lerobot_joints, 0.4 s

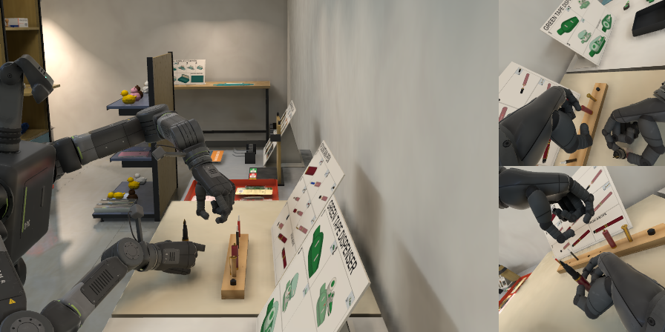R joints 51 42 -60 125 -160 35 -62, 472 27 50, 5 95 -29, 100 -6 -3, 2, tips 18 34 106, 19 58 107, 7 45 63, -10 43 56, -22 41 51. L joints 118 25 -95 96 88 -58 31, 543 -15 129, 0 -1 -100, -72 69 -1, 16, tips 17 -25 106, 17 -68 108, 7 -43 73, -10 -41 63, -22 -39 58. Torso joints 174. Base. Camera 672 -1421 582, -3 98 -22, 100 3 -1
{"right_j1.pos": 50.8, "right_j2.pos": 41.6, "right_j3.pos": -59.7, "right_j4.pos": 124.9, "right_j5.pos": -159.8, "right_j6.pos": 35.2, "right_j7.pos": -61.9, "right_grip.pos": 2, "right_thumb_x.pos": 18.2, "right_thumb_y.pos": 34.4, "right_thumb_z.pos": 105.7, "right_index_x.pos": 19.1, "right_index_y.pos": 58.3, "right_index_z.pos": 106.7, "right_middle_x.pos": 6.5, "right_middle_y.pos": 44.6, "right_middle_z.pos": 62.8, "right_ring_x.pos": -10.2, "right_ring_y.pos": 43.1, "right_ring_z.pos": 56.0, "right_little_x.pos": -22.2, "right_little_y.pos": 41.5, "right_little_z.pos": 51.0, "left_j1.pos": 117.6, "left_j2.pos": 25.4, "left_j3.pos": -95.1, "left_j4.pos": 95.6, "left_j5.pos": 87.7, "left_j6.pos": -57.7, "left_j7.pos": 31.1, "left_grip.pos": 16, "left_thumb_x.pos": 17.3, "left_thumb_y.pos": -25.3, "left_thumb_z.pos": 106.3, "left_index_x.pos": 17.0, "left_index_y.pos": -68.4, "left_index_z.pos": 108.1, "left_middle_x.pos": 6.6, "left_middle_y.pos": -43.5, "left_middle_z.pos": 73.3, "left_ring_x.pos": -10.2, "left_ring_y.pos": -40.6, "left_ring_z.pos": 63.1, "left_little_x.pos": -21.8, "left_little_y.pos": -39.1, "left_little_z.pos": 57.5, "t1.pos": 173.9, "forward.pos": 0.0, "left.pos": 0.0, "turn_left.pos": 0.0}

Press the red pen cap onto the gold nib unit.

{"right_j1.pos": 50.5, "right_j2.pos": 41.6, "right_j3.pos": -59.8, "right_j4.pos": 124.8, "right_j5.pos": -159.9, "right_j6.pos": 35.2, "right_j7.pos": -61.9, "right_grip.pos": 0, "right_thumb_x.pos": 20.4, "right_thumb_y.pos": 55.0, "right_thumb_z.pos": 93.2, "right_index_x.pos": 22.5, "right_index_y.pos": 39.1, "right_index_z.pos": 93.6, "right_middle_x.pos": 6.5, "right_middle_y.pos": 44.7, "right_middle_z.pos": 62.7, "right_ring_x.pos": -10.8, "right_ring_y.pos": 42.5, "right_ring_z.pos": 56.4, "right_little_x.pos": -21.4, "right_little_y.pos": 41.0, "right_little_z.pos": 51.4, "left_j1.pos": 113.7, "left_j2.pos": 17.1, "left_j3.pos": -97.5, "left_j4.pos": 83.4, "left_j5.pos": 82.2, "left_j6.pos": -56.6, "left_j7.pos": 36.4, "left_grip.pos": 17, "left_thumb_x.pos": 17.4, "left_thumb_y.pos": -24.6, "left_thumb_z.pos": 106.9, "left_index_x.pos": 16.7, "left_index_y.pos": -68.4, "left_index_z.pos": 108.0, "left_middle_x.pos": 6.6, "left_middle_y.pos": -43.5, "left_middle_z.pos": 74.2, "left_ring_x.pos": -10.2, "left_ring_y.pos": -40.6, "left_ring_z.pos": 65.1, "left_little_x.pos": -20.8, "left_little_y.pos": -39.1, "left_little_z.pos": 60.0, "t1.pos": 173.8, "forward.pos": 0.0, "left.pos": 0.1, "turn_left.pos": 0.0}
